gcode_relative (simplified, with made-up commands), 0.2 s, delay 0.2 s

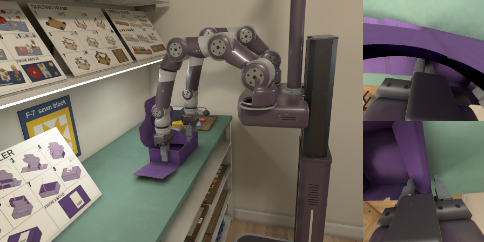R 404 -39 49, -1 11 -99, -3 -99 -11, 52. L 461 161 27, 1 0 -100, -2 -100 0, 7. Base. Camera -45 1172 561, 36 -88 -31, -93 -36 -8

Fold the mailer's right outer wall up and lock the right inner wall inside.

T1 G91 G1 X-0.4 Y-2.8 Z-8.4 A-2.4 B-0.1 C0.2 S33.3
T2 G91 G1 X0.0 Y0.0 Z0.0 A0.0 B0.0 C0.0 S1.0
